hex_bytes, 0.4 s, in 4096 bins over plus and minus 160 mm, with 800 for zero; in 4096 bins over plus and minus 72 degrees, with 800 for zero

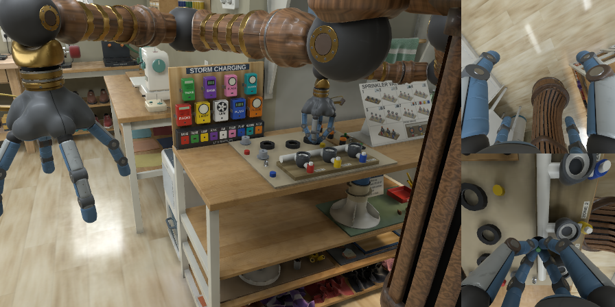R 351 533 1346, 0 100 1, -40 1 -92, 7, tips 0 -13 179, 13 1 180, 0 14 179, -13 0 179. L -293 312 550, 0 100 0, -65 1 76, 195, tips 0 110 179, 110 0 179, 0 -110 179, -110 0 179. Camera 639, 0 41 91, 100 0 0

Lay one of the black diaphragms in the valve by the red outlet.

735C24705800800800FFF800800800800800800800800800800800800803803803800800800000800800800800800800800800800800800800
